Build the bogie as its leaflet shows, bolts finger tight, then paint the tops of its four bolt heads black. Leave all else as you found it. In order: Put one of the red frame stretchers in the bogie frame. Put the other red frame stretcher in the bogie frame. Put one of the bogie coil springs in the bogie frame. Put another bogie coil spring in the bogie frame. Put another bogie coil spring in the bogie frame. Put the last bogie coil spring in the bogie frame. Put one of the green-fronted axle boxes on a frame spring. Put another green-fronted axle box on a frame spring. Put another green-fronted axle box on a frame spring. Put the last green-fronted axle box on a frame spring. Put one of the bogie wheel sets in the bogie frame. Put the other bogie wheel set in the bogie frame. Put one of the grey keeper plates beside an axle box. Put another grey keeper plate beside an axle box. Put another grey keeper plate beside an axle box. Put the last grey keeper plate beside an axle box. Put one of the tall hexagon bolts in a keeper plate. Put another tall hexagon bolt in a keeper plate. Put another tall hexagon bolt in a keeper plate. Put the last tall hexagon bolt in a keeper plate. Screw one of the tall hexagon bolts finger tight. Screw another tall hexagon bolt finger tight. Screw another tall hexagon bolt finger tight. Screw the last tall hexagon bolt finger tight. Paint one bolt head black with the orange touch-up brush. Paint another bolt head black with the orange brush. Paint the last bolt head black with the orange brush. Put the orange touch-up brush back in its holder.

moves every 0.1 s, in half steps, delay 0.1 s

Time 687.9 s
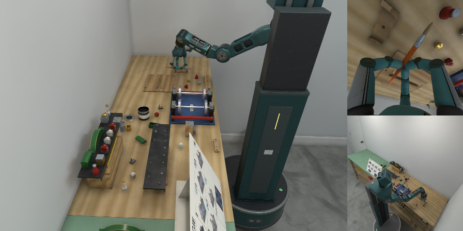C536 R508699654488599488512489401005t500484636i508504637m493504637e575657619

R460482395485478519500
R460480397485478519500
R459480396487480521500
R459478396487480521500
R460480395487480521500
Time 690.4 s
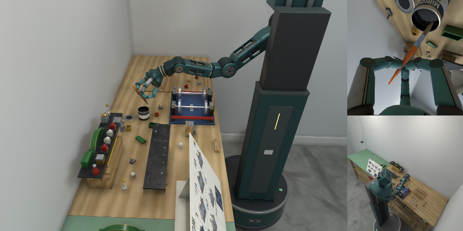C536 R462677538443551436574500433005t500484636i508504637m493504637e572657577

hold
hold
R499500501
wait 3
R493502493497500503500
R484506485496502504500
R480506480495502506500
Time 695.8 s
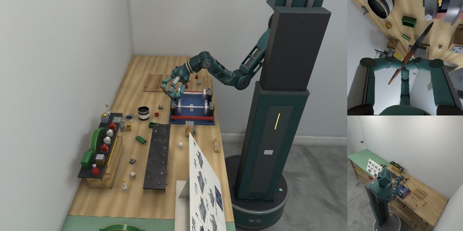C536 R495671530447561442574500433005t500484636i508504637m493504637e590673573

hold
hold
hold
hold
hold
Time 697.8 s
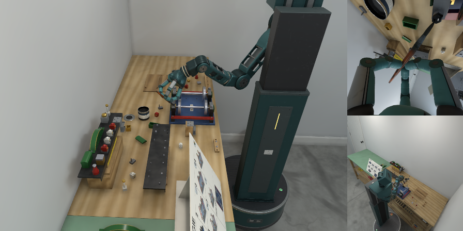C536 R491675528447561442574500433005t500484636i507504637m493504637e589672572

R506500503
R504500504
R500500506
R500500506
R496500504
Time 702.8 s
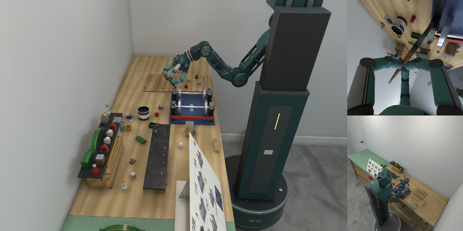C536 R497667563446559441574501433005t500484636i507504637m493504637e591677589

R504506595i496496497m505495495
R502518561499500501500i496496497m505495495
R501528525i496496497m505495495
R502520504i496496497m505495495
Ri496496497m505495495
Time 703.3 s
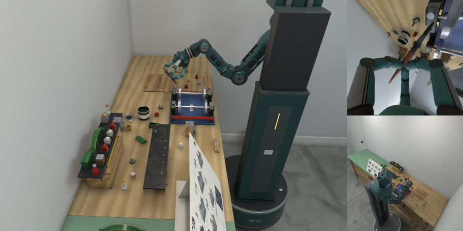C536 R498671576445558440574501433005t500484636i507504637m493504637e595678595

R500500500i496496497m505495495
Ri496496497m505495495
Ri496496497m505495495
Ri496496497m505495495
Ri496496497m505495495
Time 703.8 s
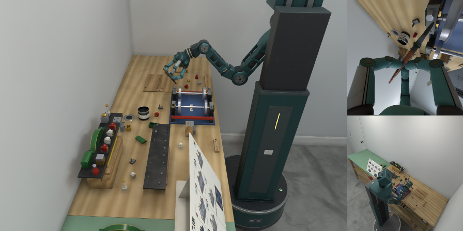C536 R498671576445558440574501433005t500484636i507504637m493504637e595678595

Ri496496497m505495495
Ri497496497m505495495
Ri497496497m505495495
Ri497496497m505495495
Ri497496497m505495495
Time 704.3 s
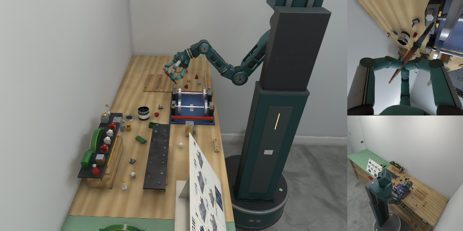C536 R498671576445558440574501433005t500484636i507504637m493504637e595678595

Ri497496497m505495494
R497502497i497496497m505495494
R491508492i497496497m505495494
R484512488499500499500i497496497m505495495
R482514487i497496497m505495495
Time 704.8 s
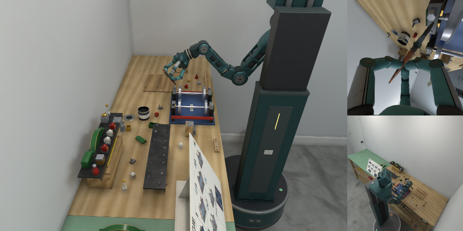C536 R497673575445558440574501433005t500484636i507504637m493504637e594678595

R487512491i497496497m505495494
R496510499i497496497m505495494
R502508504i497496497m505495494
R500504506i497497497m505495494
R499502501i497497497m505495494
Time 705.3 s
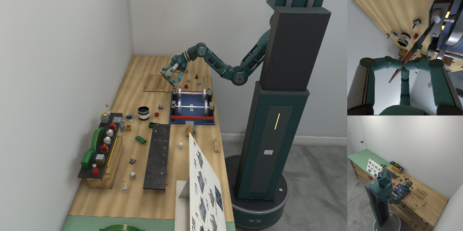C536 R495675574445558440574500433005t500484636i507504637m493504637e594678594

R494500497i497497497m505495494
R496500496i497497498m505495495
R498500493i497497498m505495495
R503500494i497497498m505495495
R505500497i497497498m505495495
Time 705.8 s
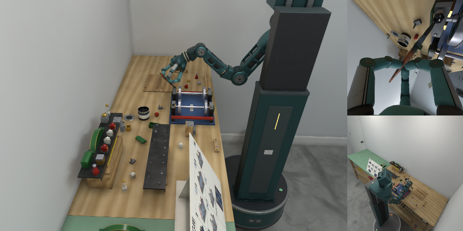C536 R494675573445558440574500433005t500484636i507504637m493504637e594678594

R506500500i497497498m505495495
R506500503i497497498m505495495
R504502504i497497498m505495495
R500502506i497497498m505495495
Ri497497498m505494495
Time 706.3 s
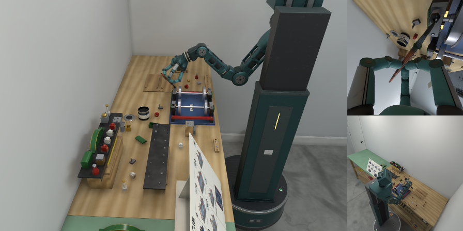C536 R495675574445558440574500433005t500484636i507504637m493504637e594678594

R496500504i497497498m505494494
R494500500i497497498m505494494
R493500499i497497498m505494494
R496500496i497497498m505494494
R500500494i497497498m505494494
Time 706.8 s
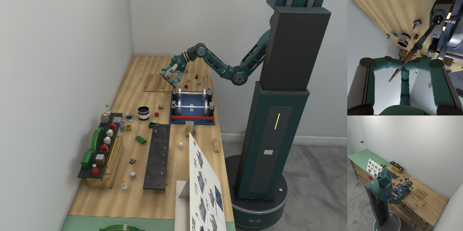C536 R494675574445558440574500433005t500483636i507504637m493504637e594678594

R503500494i498497498m505494494
R504500496i498497498m505494494
R506500500i498497498m505494494
R507500501i498497498m505494494
R504500504i498497498m505494494
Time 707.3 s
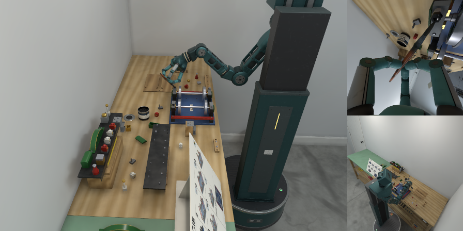C536 R495675573445558440574500433005t500483636i507504637m493504637e594678594

R500500506i498497498m505494494
R497502506i498497498m505494494
R496500504i498497498m505494494
R494500500i498497498m505494494
R494500497i498497498m505494494
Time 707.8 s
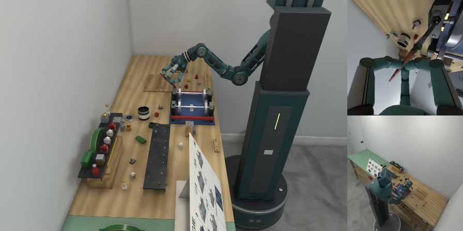C536 R494676574445558440574500433005t500483636i507504637m494504637e594678594

R497500495i498497498m505494494
R500500494i498497498m505494494
R501496496i498497498m505494494
R503490500i498497498m505494494
R509484505i498497498m505494494
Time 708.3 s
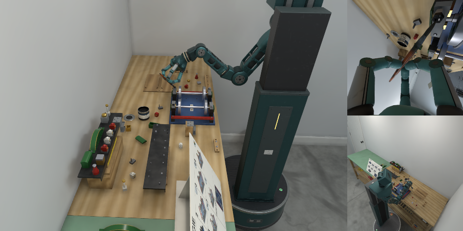C536 R494675573445558440574500433005t500483636i507504637m494504637e594678594

R522480514i495497496m505494495
R527482518m505494495
Rm505494495
R504496504m505494494
Rm505494494
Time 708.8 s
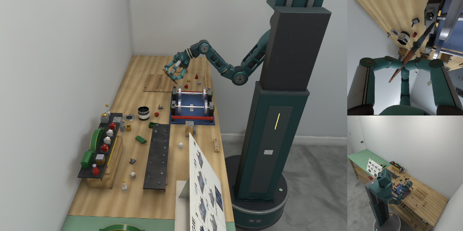C536 R498672576445558440574500433005t500483636i507504637m494504637e595678595

Rm505494494
Rm505494494
Rm505494494
Rm505494494
Rm505494494
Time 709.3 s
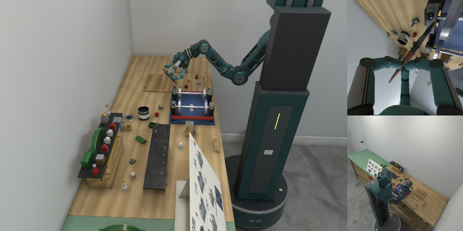C536 R498672576445558440574500433005t500483636i507504637m494504637e595678595

Rm505494494
Rm505494494
Rm505494494
Rm505494494
Rm505494494
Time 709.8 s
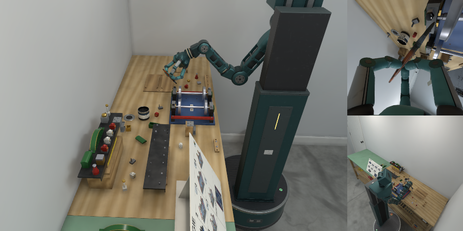C536 R498672576445558440574500433005t500483636i507504637m494504637e595678595

R501498499m505494494
R506486500m505494494
R513472501500496500500i496497497m505494495
R544474499504484498500m505494495
R579488496507470495500i495497496m505494495
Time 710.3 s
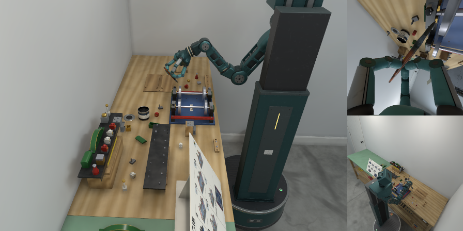C536 R500668576446558439575500434005t500483636i507504637m494504637e594678595

R603498496507460493500m505494495
R607500497505458494500m505494495
R606500496503456497500m505494494
R607502494500456497500m505494494
R607502494497456497500m505494494
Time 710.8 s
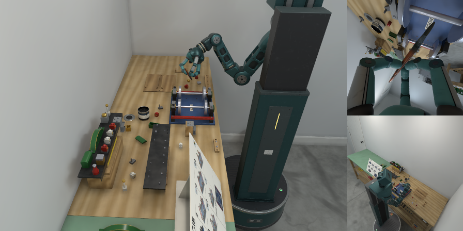C536 R528667574474563427594500466005t500483636i507504637m494504637e601682600

R607502494494456500500m505494494
R606502496490454502500m505494494
R603504496489456503500m505494494
R578516497490466502500m505494494
R545526498494480500500m505494494
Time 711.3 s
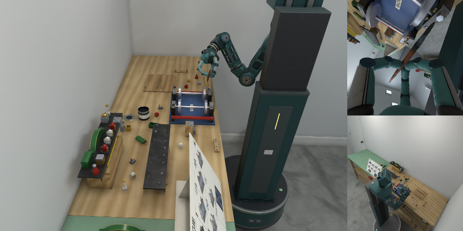C536 R553668572498558419600501499005t500483636i507504637m494504637e610684603

R520522499m505494494
R506510500m505494495
Rm505494494
Rm505494495
Rm505494495
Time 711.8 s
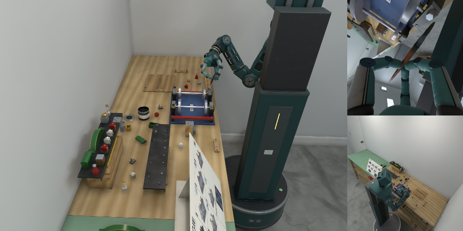C536 R557672572503557418600500504005t500483636i507504637m494504637e615686602

Rm505494495
Rm505494494
Rm505494494
Rm505494494
Rm505494494
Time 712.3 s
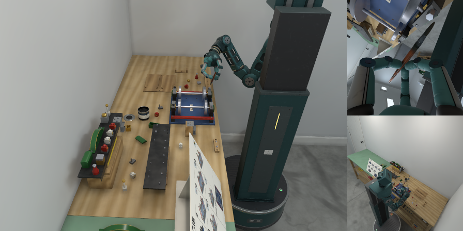C536 R557672572503557418600500504005t500483636i507504637m494504637e614686602

Rm505494494
Rm505494494
R501502496m505494494
R498508487501498501500m505494494
R498512482m505494494
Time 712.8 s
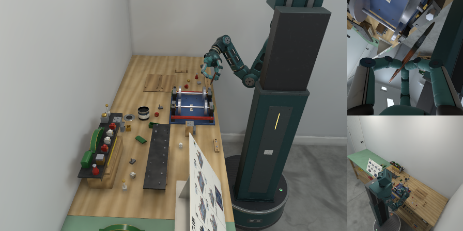C536 R557672572503557418600500504005t500483636i507504637m494504637e615686602

R496512478503498503500m505494495
R496512483m505494495
R498510496m505494495
R499508504m505494495
R496504504m505494494
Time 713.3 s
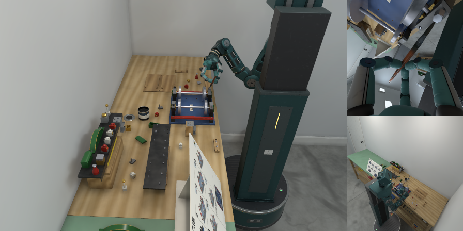C536 R556675568504558419600502506005t500483636i507504637m494504637e616687599

R496502499m505494494
R497500495m505494494
R501500493m505494494
R504500496m505494495
R507500498m505494495
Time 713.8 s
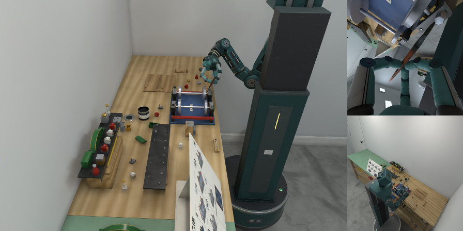C536 R555675568504558419600502506005t500483636i507504637m494504637e617687599

R507500501m505494495
Rm505494495
R502500504m505494495
R499500507m505494495
R497500506m505494495
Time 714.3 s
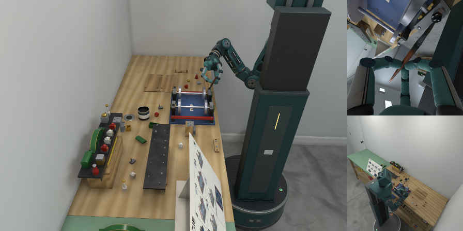C536 R556675568504558419600502506005t500483636i507504637m494504637e617687599

R496500502m505494495
R494500497m505494494
R496500496m505494494
R497502495m505494495
R500502494m505494495
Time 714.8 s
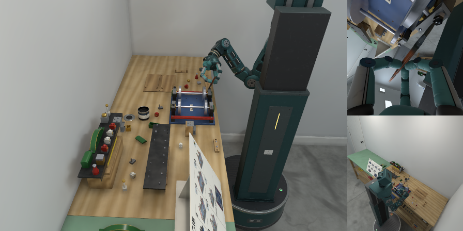C536 R555675568504558419600502506005t500483636i507504637m494504637e616687599

R504500496m505494494
R507500498m505494494
R507500501m505494495
R504500504m505494495
R502500504m505494495
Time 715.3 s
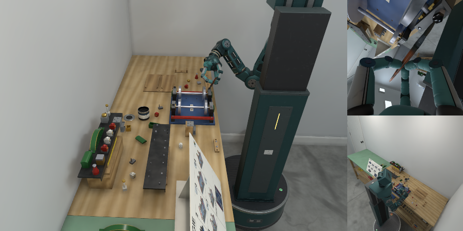C536 R556676568504558419600502506005t500483636i507504637m494504637e617687599

R499500504m505494495
R496500504m505494495
R495500503m505494495
R494500500m505494495
R496500496m505494495
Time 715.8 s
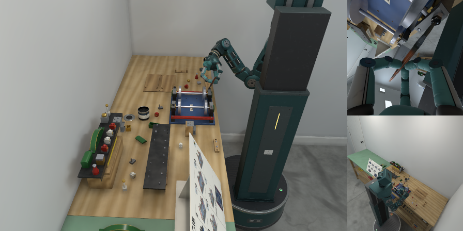C536 R556676569504558419600502506005t500483636i507504637m494504637e617687599

R498500493m504494494
Rm504494495
R504502496m505494495
R504498498m505494495
R504492501m504494495
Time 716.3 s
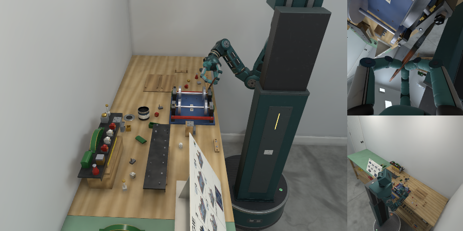C536 R556676567504558419600502506005t500483636i507504636m494504637e617687599

R503484511499500499500m504494495
R504480528497500497500m504494495
R505480534496500499500m504494495
Rm504494495
Rm504494495
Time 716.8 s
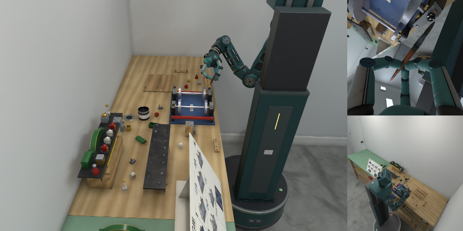C536 R557672572504556417600501505005t500483636i507504637m494504637e615686602

R501500499m504494495
Rm504494495
Rm504494495
Rm504494495
Rm504494495
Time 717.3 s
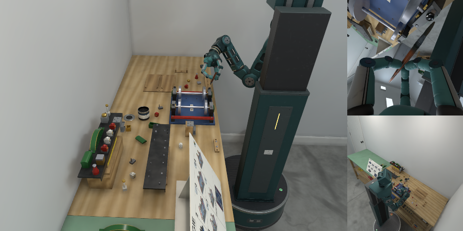C536 R557672572504556417600501506005t500483636i507504637m494504637e615686602

Rm504494495
Rm504494495
Rm504494495
Rm504494495
Rm504494495
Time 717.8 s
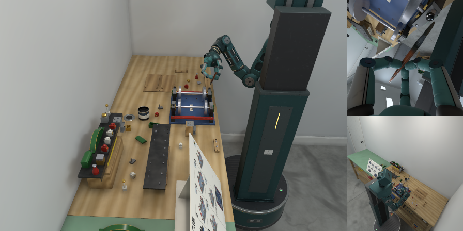C536 R557672572504556417600501506005t500483636i507504637m494504637e615686602

Rm504494495
Rm504494495
Rm504494495
R500498494m504494495
R499494480m504494495
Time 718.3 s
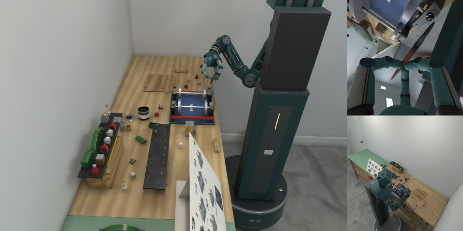C536 R557672572504556417600501506005t500483636i507504637m494504637e615686602

R498492455500500503500m504494495
R496496421m504494495
R496498394500498503500m504494495
R495500383m504494495
R493500381500502500500m504494495
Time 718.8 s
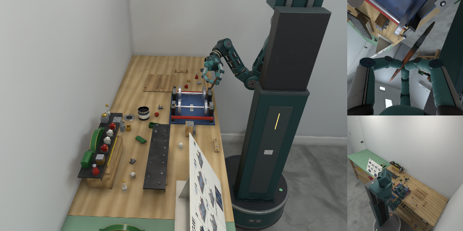C536 R556671555504557418600502507005t500483636i507504637m494504637e615687597

R494500381500504497500m504494495
R494500390m504494495
R497504417499502499500m504494495
R499506448499502499500m504494495
R499504477m504494495
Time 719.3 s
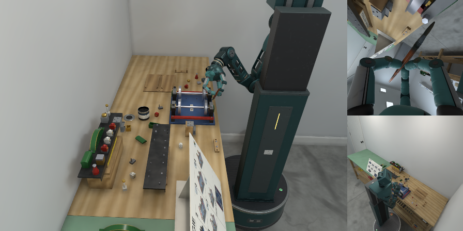C536 R554671529504557418600501505005t500483636i507504637m494504637e614687587

R498500493499502499500m504494495
Rm504494495
Rm504494495
Rm504494495
Rm504494495
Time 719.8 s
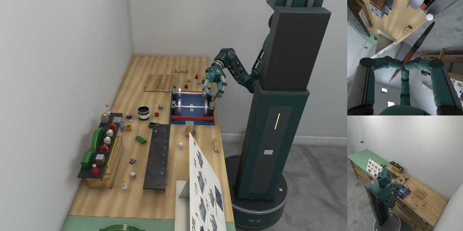C536 R554671527504556417600500504005t500483636i507504637m494504637e614687586

Rm504494495
Rm504494495
Rm504494495
Rm504494495
Rm504494495
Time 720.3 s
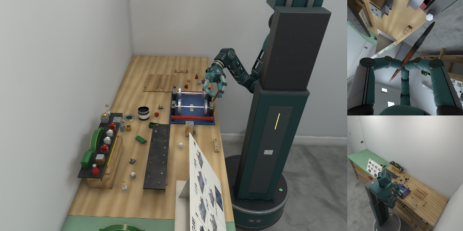C536 R554671527504556417600500504005t500483636i507504637m494504637e614687586

R500502500m504494495
R498506493m504494495
R496510486m504494495
R496512480501500501500m504494495
R496512483m504494495
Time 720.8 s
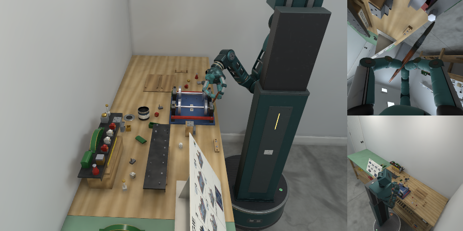C536 R554673525504556417600500504005t500483636i507504637m494504637e615687586

R498512490m504494495
R499510501m504494495
R499506504m504494495
R496502502m504494495
R496500496m504494495
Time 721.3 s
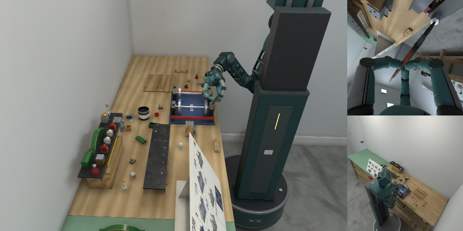C536 R553675524503557418600501504005t500483636i507504637m494504637e616687586

R498500493m504494495
R503500494m504494495
R505500497m504494495
R506500500m504494495
R506500503m504494495
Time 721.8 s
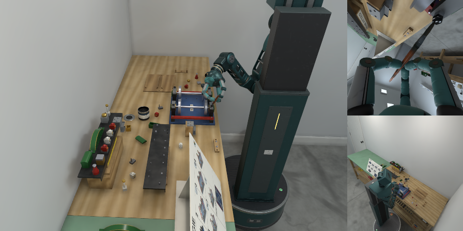C536 R553675523503557418600501504005t500483636i507504637m494504637e616687585

R504500504m504494495
R502500504m504494495
R499500504m504494495
R496500504m504494495
R493500502m504494495
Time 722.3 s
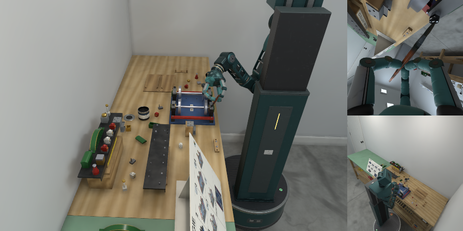C536 R554675524503557418600501504005t500483636i507504637m494504637e616687586

R494500497m504494495
R497500495m504494495
R500502494m504494495
R501500496m504494495
R504500496m504494495
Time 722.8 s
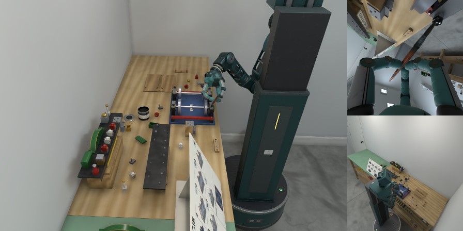C536 R553675523503557418600500504005t500483636i507504636m494504637e616687585

R507500498m504494495
R507500501m504494495
R504500504m504494495
R500500506m504494495
R497502506m504494495
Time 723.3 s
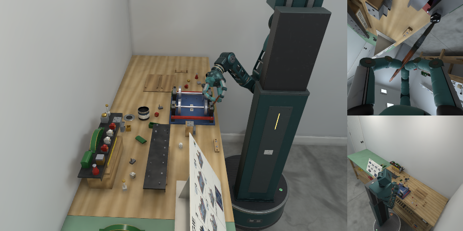C536 R554675523503557418600501504005t500483636i507504636m494504637e617687586

R496502504m504494495
R494500500m504494495
R494500497m504494495
R496500496m504494495
R500500494m504494495
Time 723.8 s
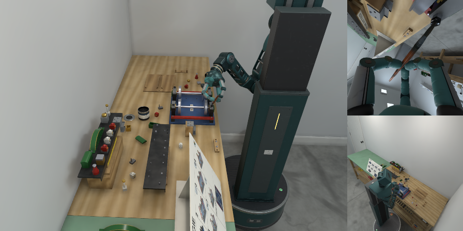C536 R553676523503557418600500504005t500483636i507504636m494504637e616687586

R503500494m504494495
R504500496m504494495
R503494500m504494495
R502486504m504494495
R504480517m504494495
